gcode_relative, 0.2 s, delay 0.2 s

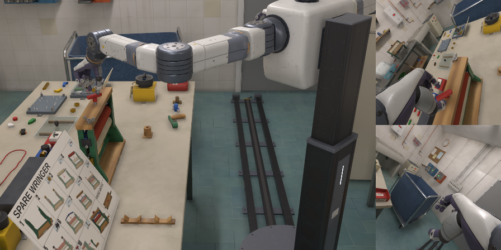R 574 -440 333, 49 -4 -87, 87 -7 50, 52, tips 15 13 124, 24 80 125, 7 80 125, -10 40 66, -22 39 59. L 504 584 312, 0 0 -100, -100 -4 0, 19, tips 15 -23 124, 15 -71 126, 6 -43 75, -10 -40 66, -22 -39 60. Base. Camera -774 1296 882, 66 -60 -45, -68 -74 -2

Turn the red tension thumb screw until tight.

T2 G91 G1 X-0.1 Y-0.8 Z-0.6 A0.0 B0.1 C20.7 S19.9
